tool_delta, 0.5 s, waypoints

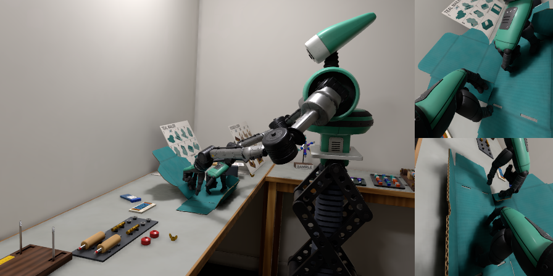R 61 485 1719, -3 100 4, -80 0 -60, 35, tips 15 13 114, 15 82 115, 7 44 74, -10 40 66, -21 39 60. L -33 443 1609, -10 99 13, 41 16 -90, 36, tips 15 -21 124, 24 -72 125, 6 -72 125, -10 -40 66, -21 -39 59. Base. Camera 1292, 1 14 99, 100 -5 0

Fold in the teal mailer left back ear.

R500498510503500500510t500496501i499511502m500500500r500500500l500500499 L454564493503504472501t500499501i500500500m501500501r500500500l501500500 B500500500
